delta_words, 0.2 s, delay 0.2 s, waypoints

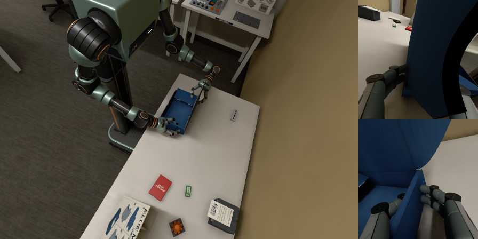R 117 907 452, 89 45 4, -7 22 -97, 8, tips 0 -14 142, 12 11 144, -12 11 144. L 233 879 667, -51 39 -77, -86 -23 45, 40, tips 0 26 146, 12 -28 147, -12 -34 146. Base. Camera 1753, 12 86 49, 99 -14 0

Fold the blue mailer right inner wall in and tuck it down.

R left 1 down 18 near 1 tipnear 1 ccw 2 close 8t500515493i500490495m500490495 L right 2 down 5 away 1 tipaway 0 close 13t500498499i500503500m500499500 B500500500
